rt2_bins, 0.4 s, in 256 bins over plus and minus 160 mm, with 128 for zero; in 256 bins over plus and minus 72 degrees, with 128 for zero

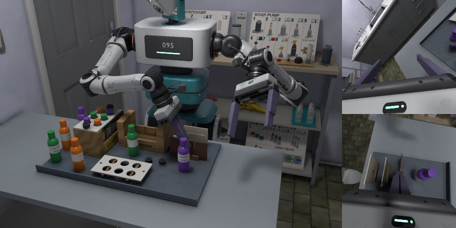R 428 159 908, 1 47 -88, 100 -2 0, 2. L 526 374 1055, 82 0 -57, -37 -76 -53, 128. Base. Camera 1412 439 1541, -85 -29 -45, -31 95 -2

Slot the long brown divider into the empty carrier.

0 128 128 144 128 128 128 254 128 128 128 128 128 128 0 128 128 128
